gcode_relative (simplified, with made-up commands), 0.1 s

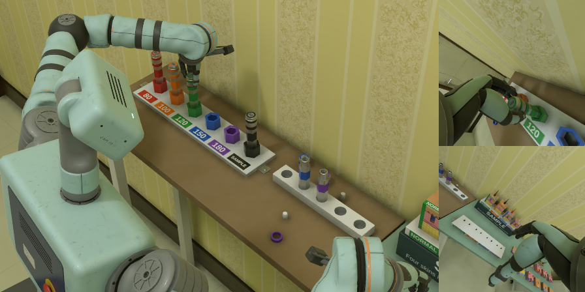R 317 -471 329, 0 0 -100, 100 0 0, 81, tips 13 -10 103, 18 89 104, 3 90 105. L 519 410 127, 0 0 -100, -17 -98 0, 32, tips 13 -17 104, 20 -62 106, 5 -61 105. Base. Camera -212 -875 1237, 39 63 -67, 82 -57 -5

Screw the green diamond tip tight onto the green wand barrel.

T2 G91 G1 X0.0 Y0.0 Z0.0 A0.0 B0.0 C0.0 S32.1
